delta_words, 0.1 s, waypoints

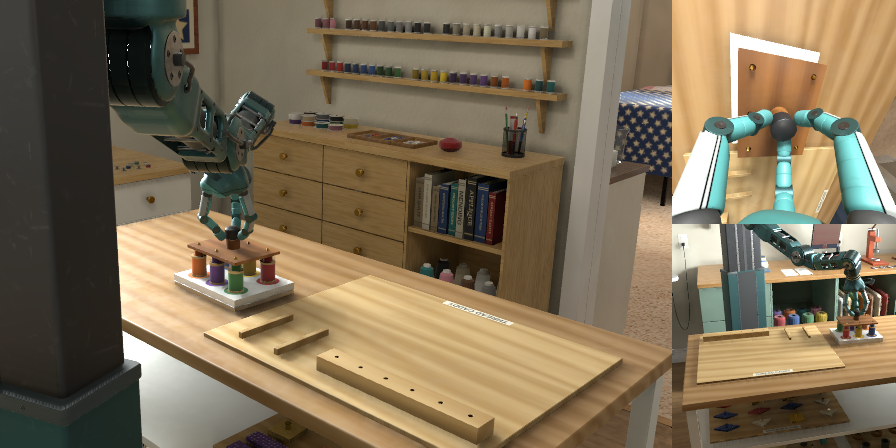R -195 437 1477, 8 97 21, 90 -16 40, 29, tips 0 -24 152, 19 11 152, -19 11 152. Base. Camera 1404, 1 27 96, 100 -2 0

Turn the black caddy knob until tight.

R left 1 cw 38 close 17t500506497i493496498m507495496 B501500500
